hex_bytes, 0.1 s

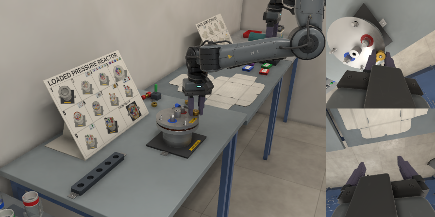R 507 411 1643, 0 100 0, 47 0 88, 94. L 124 566 1167, 0 100 0, 98 0 18, 26. Base. Camera 1510, 0 43 90, 100 -1 0

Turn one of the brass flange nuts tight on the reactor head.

8008008008008008000007FE7F98017F3800AC8FFF800800800
